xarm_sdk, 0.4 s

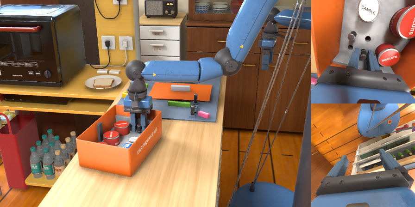R 145 -217 120, 0 0 -100, 0 100 0, 94. L 478 442 43, 0 0 -100, 98 20 0, 25. Base. Camera -119 1525 707, 40 -82 -42, -90 -43 -3
right.set_servo_cartesian([145.0, -217.5, 120.2, -179.7, 0.0, -180.0])
right.set_gripper_position(850)
left.set_servo_cartesian([477.9, 442.2, 43.3, -179.8, 0.2, 101.3])
left.set_gripper_position(228)
base.move(0.0, 0.0, 0.0)

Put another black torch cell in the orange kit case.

right.set_servo_cartesian([145.0, -217.6, 120.2, -179.7, 0.0, -180.0])
left.set_servo_cartesian([478.2, 442.3, 58.2, -179.8, 0.2, 101.3])
left.set_gripper_position(255)
base.move(0.1, 0.1, 0.0)
